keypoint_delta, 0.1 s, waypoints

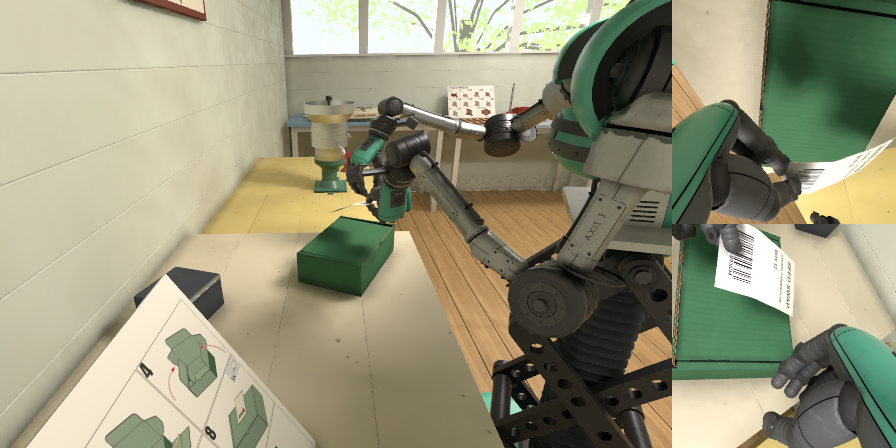R 87 321 979, 13 99 7, -83 14 -54, 21, tips 15 29 124, 21 65 126, 4 64 125, -12 65 122, -28 67 109. L 76 307 825, -31 29 91, -22 -95 23, 0, tips 15 -38 124, 17 -49 125, 6 -45 63, -10 -43 56, -22 -42 51. Base. Camera 470, -1 40 92, 100 1 0

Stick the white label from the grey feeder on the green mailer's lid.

R495500492t500500500i500500499m500500500r500501500l500500500 L500505500500499500499499500t501492497i501507498m500501500r500500500l501501501 B500500500
